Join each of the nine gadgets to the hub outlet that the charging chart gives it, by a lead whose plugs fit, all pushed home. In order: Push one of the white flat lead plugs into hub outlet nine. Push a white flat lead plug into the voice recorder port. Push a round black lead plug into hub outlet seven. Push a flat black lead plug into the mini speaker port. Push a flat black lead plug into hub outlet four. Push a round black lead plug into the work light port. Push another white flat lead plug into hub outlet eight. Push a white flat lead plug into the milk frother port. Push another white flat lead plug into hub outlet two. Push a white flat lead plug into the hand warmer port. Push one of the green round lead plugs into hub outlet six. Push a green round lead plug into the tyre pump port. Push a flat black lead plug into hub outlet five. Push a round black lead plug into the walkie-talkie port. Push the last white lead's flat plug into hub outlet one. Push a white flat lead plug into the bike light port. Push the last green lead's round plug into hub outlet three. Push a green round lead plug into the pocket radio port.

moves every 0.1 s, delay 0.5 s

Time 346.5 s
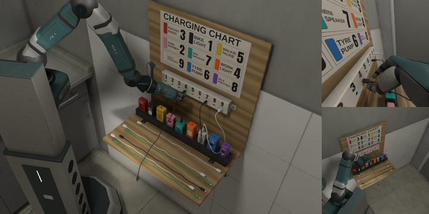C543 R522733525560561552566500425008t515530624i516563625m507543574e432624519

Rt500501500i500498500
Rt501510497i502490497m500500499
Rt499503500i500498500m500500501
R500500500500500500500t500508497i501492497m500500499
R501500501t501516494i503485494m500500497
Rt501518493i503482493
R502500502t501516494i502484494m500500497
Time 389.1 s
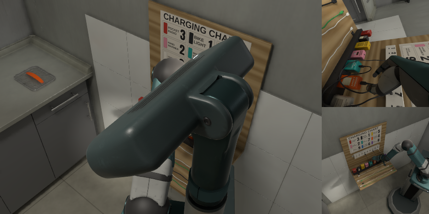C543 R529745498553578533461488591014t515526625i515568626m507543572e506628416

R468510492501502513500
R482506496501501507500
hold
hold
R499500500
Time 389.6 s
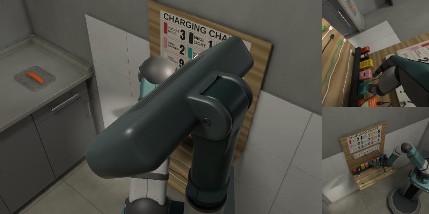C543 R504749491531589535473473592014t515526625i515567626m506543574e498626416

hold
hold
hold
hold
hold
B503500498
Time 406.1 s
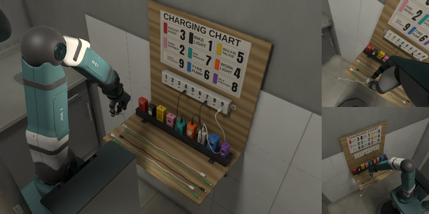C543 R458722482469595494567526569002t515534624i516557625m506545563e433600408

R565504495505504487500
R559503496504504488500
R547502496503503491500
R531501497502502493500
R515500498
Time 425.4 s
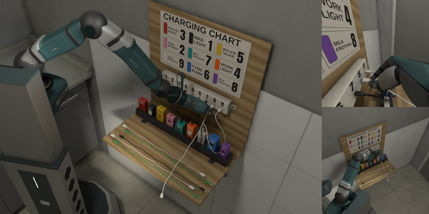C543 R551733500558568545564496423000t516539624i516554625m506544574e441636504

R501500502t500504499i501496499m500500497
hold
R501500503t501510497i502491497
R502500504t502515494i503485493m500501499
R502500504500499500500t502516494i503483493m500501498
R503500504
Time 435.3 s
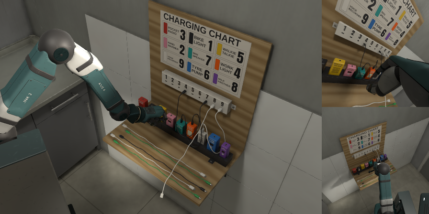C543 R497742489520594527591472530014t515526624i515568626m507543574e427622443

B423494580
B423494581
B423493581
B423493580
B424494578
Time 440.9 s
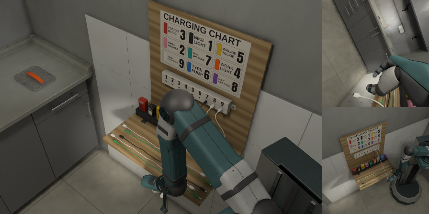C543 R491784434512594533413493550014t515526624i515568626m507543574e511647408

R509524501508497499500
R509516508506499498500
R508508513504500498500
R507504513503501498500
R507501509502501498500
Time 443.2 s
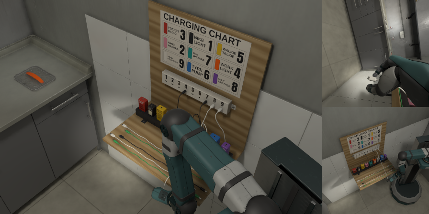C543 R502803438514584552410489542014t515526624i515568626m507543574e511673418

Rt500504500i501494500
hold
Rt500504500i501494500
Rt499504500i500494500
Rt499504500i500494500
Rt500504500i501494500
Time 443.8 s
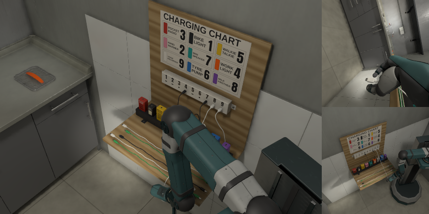C543 R501802439514588546412489546014t515526624i515567626m507543574e512670417

Rt501500500
Rt501504499i501494498m500500499
Rt501508497i501491496m500500497
Rt501512497i501490496
Rm500500497
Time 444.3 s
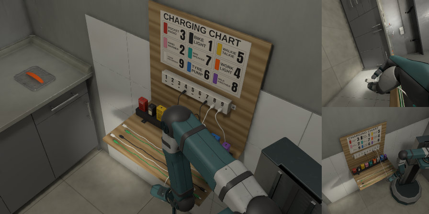C543 R501802439514588546412489546004t515532625i516558626m507544574e512670417

Rm500500497
Rm500500497
Rt500510497i502489496m500500497
hold
Rm500500497
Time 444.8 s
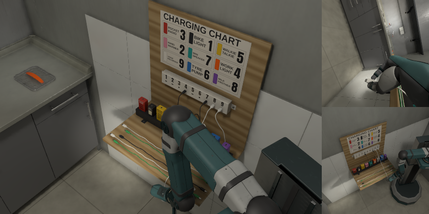C543 R501802439514588546412489546002t516533624i516556625m507544571e512670417

hold
Rm500500497
hold
hold
R499496499t501511496m500501498
R498491498
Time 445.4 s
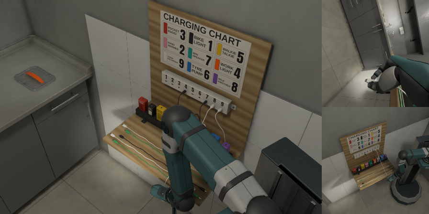C543 R501802439514588546412489546002t515534624i516556626m507544566e512670417

R497485496499500501500
R496479495
R496473495499499501500
R497468496
R498463499
R499458503500501501500
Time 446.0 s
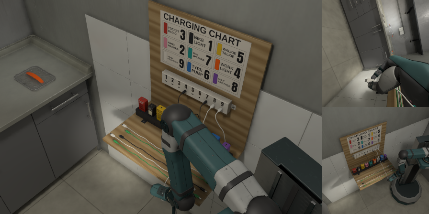C543 R500799438513588546412489546002t515534624i516556626m507545563e512668417

R498456513500502501500
R496457523499503500500
R495460533498505500500
R494462539498506501500
R494463542498506501500
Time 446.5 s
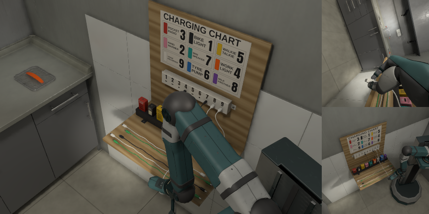C543 R498782436512588545412488546002t515534624i516556626m507545563e512652412

R494463542499505501500
R494463542499505501500
R494463542499505501500
R494463542498505501500
R494465541499504501500
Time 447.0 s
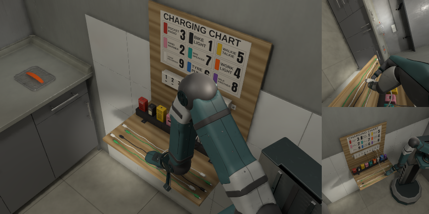C543 R496761451514590542416488553002t515534624i516556626m507545563e522630404

R495471533499503501500
R497479524499503501500
R499488513
hold
R500499501501500500500
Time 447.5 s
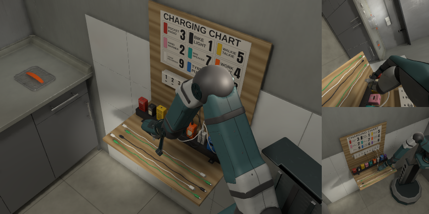C543 R492741474516591538421489560002t515534624i516556626m507545563e530621398

R500500500
hold
hold
B503500497
B507500492
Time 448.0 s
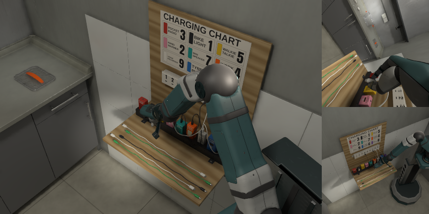C543 R491734482516592536423488563002t515534624i516556626m507545563e532619398

B512500486
B517500481
B522500475
R500500500 B527499470
B531499464
R500500500 B535499460
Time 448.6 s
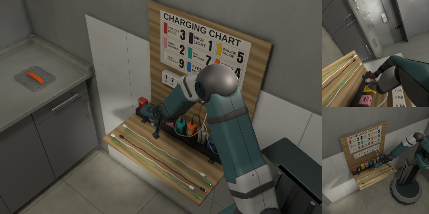C543 R492734482516592537424488564002t515534624i516556626m507545563e531619397

B540498456
B544498450
B548498447
R500500500 B551497443
B556497437
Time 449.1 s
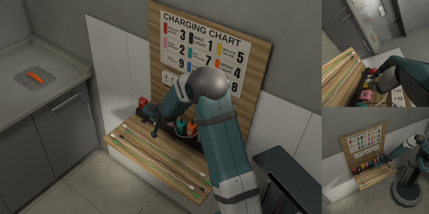C543 R494734484520592535431488571002t515534624i516556626m507545563e525619395

B558496435
B561496432
R501500501 B564496428
B567495426
B570495422
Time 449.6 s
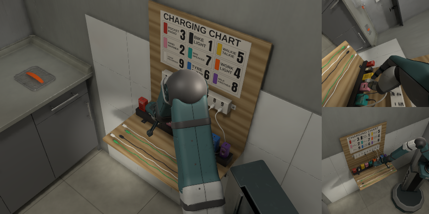C543 R498734485526592531445488583002t515534624i516556626m507545563e512619392

B571495421
B572494419
B574494416
B576494417
B576494417
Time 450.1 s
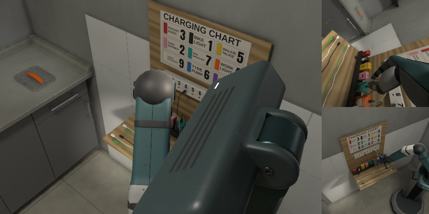C543 R505734486533592523469488594002t515534624i516556626m507545563e494619393

B576494415
B576493415
B576493414
B576493416
B574494419
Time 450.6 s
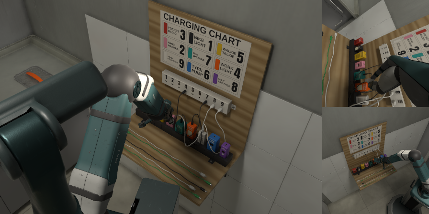C543 R511734485539592512499488599002t515534624i516556626m507545563e473619399

B573494420
B572494421
B570494422
B568494425
B566495428
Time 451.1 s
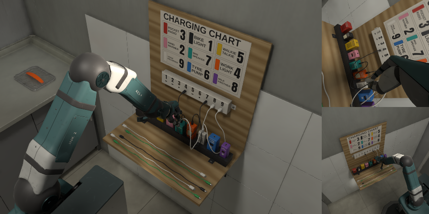C543 R518734481540592499531488594002t515534624i516556626m507545563e454619412

B563495433
B560496435
B557496439
B553496443
B550497447
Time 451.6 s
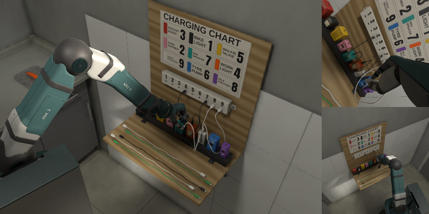C543 R523734476538592487557488581002t515534624i516556626m507545563e441619429

R500500500 B546497454
B542498457
R500500500 B537498462
B533499467
B529499473
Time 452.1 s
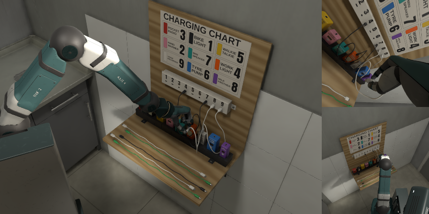C543 R526734470533592477576488564002t515534624i516556626m507545563e435619446

R500500500 B525499477
B520499482
R500500500 B515500487
B510500492
B505500495
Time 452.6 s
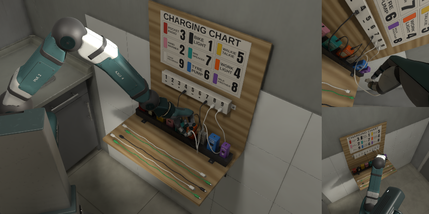C543 R527734467529592472586488550002t515534624i516556626m507545563e433619458

hold
hold
R508502501498498499500 B500500500
R517504504496496497500
R528507506494493495500
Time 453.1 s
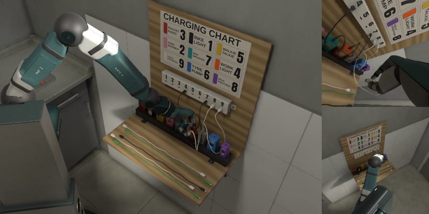C543 R527734467527592470589488544002t515534624i516556626m507545563e433619464

R535509507492492494500
R538509508491491494500
R539509508491491493500
R539509508490491493500
R539510509490492493500
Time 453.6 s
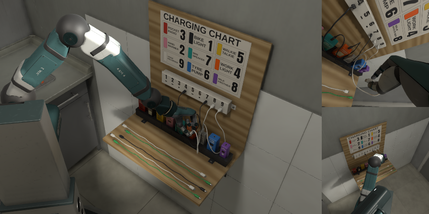C543 R530735468530590469587488547002t515534624i516556626m507545563e435621465

R539509510491492492500
R536511509491493492500
R526516506493495495500
R514521504496497497500
R505519503
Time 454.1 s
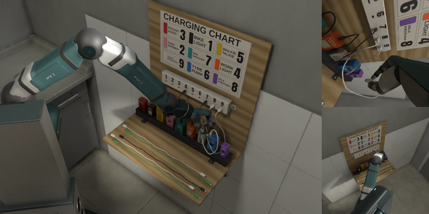C543 R551739471544580460578488562002t515534624i516556626m507545563e446635467

R501514502
R500507501
hold
hold
hold
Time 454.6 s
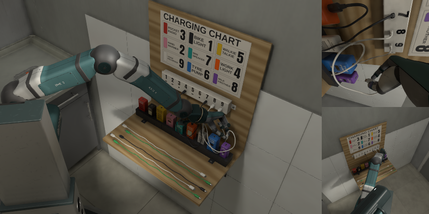C543 R567747474556570455569490571002t515534624i516556626m507545563e455650469

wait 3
R499504500499499498500t502513496i502486495
R498507500499499496500
R498508501499499495500t502514496
R499507501498499496500
R500506501498499497500
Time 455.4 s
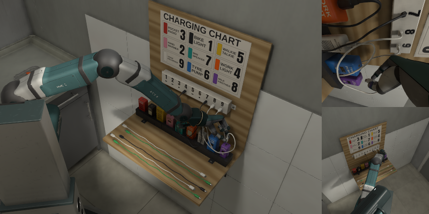C543 R567750474557569456569490572002t515534624i516556626m507545563e456653469

R500504500
R500503500
R500503500
hold
hold
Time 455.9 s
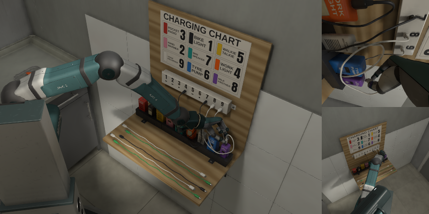C543 R567753475561565455567487573002t516534624i516556626m507545563e457656470

hold
hold
hold
R500499500t502512496
R500497500
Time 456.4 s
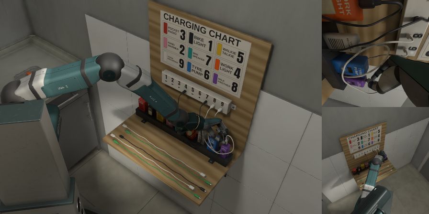C543 R567755475562564455567487573002t515534624i516556626m507545563e457657470

R500491500i502487495
R499485498t501511496
R499481493501502501500
R500480486503504501500
R500482478504505501500
R499485472504507502500
R500486469505507502500
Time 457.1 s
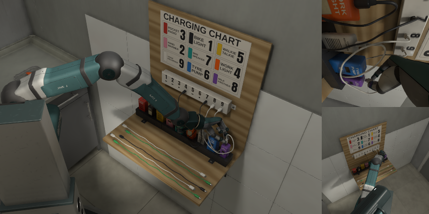C543 R567752475562564455567487573002t516534624i516556626m507545563e457656470

R500487468505508502500
R500487468505507502500
R499488468504507502500
R500487469504507501500
R500487468505508501500
